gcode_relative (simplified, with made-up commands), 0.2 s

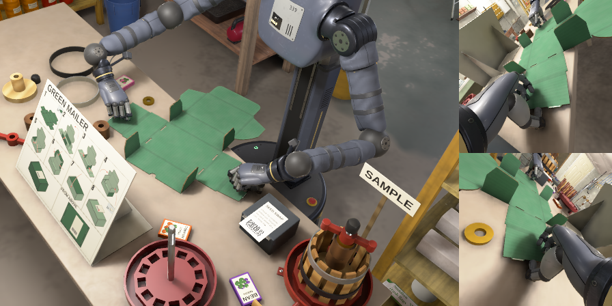R 607 -187 1, 1 18 -98, 3 98 18, 23, tips 17 19 106, 17 71 108, 6 43 74, -10 40 66, -21 39 60. L 456 268 1, 12 -15 -98, -61 77 -19, 24, tips 16 -19 106, 17 -71 108, 6 -43 74, -10 -40 66, -22 -39 60. Base. Camera 1146 916 1140, -47 -50 -73, -79 61 10

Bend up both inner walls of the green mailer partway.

T1 G91 G1 X0.0 Y0.0 Z0.0 A0.0 B0.0 C0.0 S20.0
T1 M100 (thumb) -0.2 1.0 -0.2
T2 G91 G1 X0.0 Y0.0 Z0.0 A0.0 B0.0 C0.0 S21.8
T2 M100 (thumb) 0.5 -3.2 0.2
